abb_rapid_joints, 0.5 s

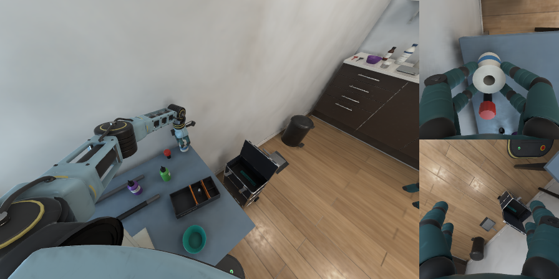R joints 19 107 -6 110 -70 97 108, 370 -433 1195, 0 0 -100, 0 100 0, 112, tips 19 -66 131, 19 66 131, -19 66 131, -19 -66 131. L joints 68 32 -87 42 -96 70 -120, 589 337 875, 0 0 -100, -64 -76 0, 30, tips 19 23 130, 19 -23 130, -19 -22 130, -19 23 130. Torso joints 802. Base. Head 18 48. Camera 129 23 1500, 63 21 -75, 31 -95 0
T_ROB_R: MoveAbsJ [18.6,106.9,-5.9,110.2,-70.2,96.7,107.8], vmax, fine, tool0;
T_ROB_R: g_MoveTo 111.7;
T_ROB_R: Set_thumb [18.6,-65.8,131.2];
T_ROB_R: Set_index [18.6,65.7,131.2];
T_ROB_R: Set_middle [-18.6,65.7,131.2];
T_ROB_R: Set_ring [-18.6,-65.7,131.2];
T_ROB_L: MoveAbsJ [68.3,32.4,-86.9,41.9,-96.1,70.4,-120.1], vmax, fine, tool0;
T_ROB_L: g_MoveTo 29.7;
T_ROB_L: Set_thumb [18.7,22.9,130.4];
T_ROB_L: Set_index [18.6,-23.0,130.5];
T_ROB_L: Set_middle [-18.6,-22.4,130.5];
T_ROB_L: Set_ring [-18.6,22.8,130.3];
Set_torso [801.7];
Set_base [0.0,0.0,0.0];
Set_head [17.9,48.0];

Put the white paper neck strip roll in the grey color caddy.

T_ROB_R: MoveAbsJ [18.7,106.9,-5.9,110.2,-70.2,96.7,107.8], vmax, fine, tool0;
T_ROB_L: MoveAbsJ [74.8,48.3,-87.1,77.4,-98.1,79.8,-102.3], vmax, fine, tool0;
T_ROB_L: g_MoveTo 14.4;
T_ROB_L: Set_thumb [18.7,14.9,128.4];
T_ROB_L: Set_index [18.6,-10.0,126.5];
T_ROB_L: Set_middle [-18.6,-10.4,126.5];
T_ROB_L: Set_ring [-18.6,9.3,126.3];
Set_base [0.1,0.0,0.0];
